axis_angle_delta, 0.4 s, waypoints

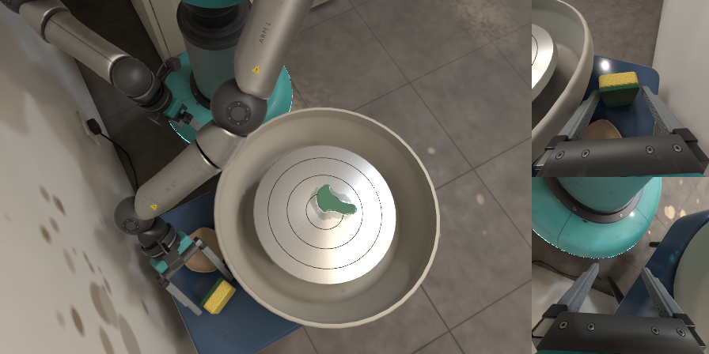R 187 -14 39, -8 34 -94, 26 92 31, 80. L 526 157 70, 36 68 -64, 90 -42 6, 80. Camera 525 263 903, -30 -8 -95, -29 96 1

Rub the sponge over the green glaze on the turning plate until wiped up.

right position: 0.0 0.0 0.0
left position: 0.4 0.6 -0.5; gripper: 5.4
